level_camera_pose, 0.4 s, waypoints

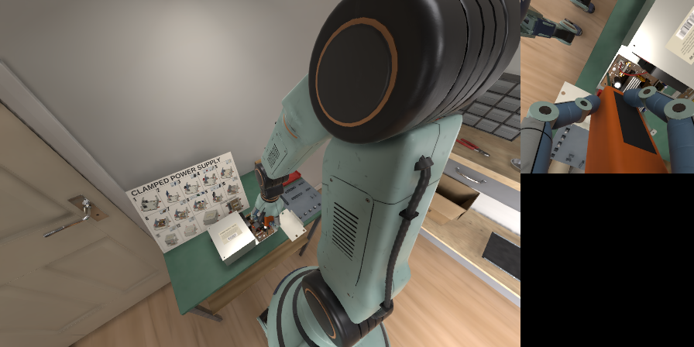R 31 593 319, 0 100 -1, -56 1 83, 34, tips 0 -16 145, 25 13 146, -26 15 145. Base. Camera 769, 0 73 68, 100 0 0
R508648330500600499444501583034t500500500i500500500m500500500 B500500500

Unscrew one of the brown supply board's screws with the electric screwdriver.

R507649330500600501444499583019t500525485i464480476m536480477
